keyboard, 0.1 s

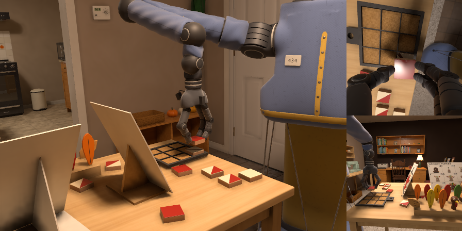R 66 353 1131, 1 100 0, 76 -1 65, 46, tips 0 -34 176, 15 34 178, -15 34 178. Camera 435, -1 23 97, 100 4 0

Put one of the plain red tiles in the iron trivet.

> a10 f4 w13 x15 thumb 0 -1 1
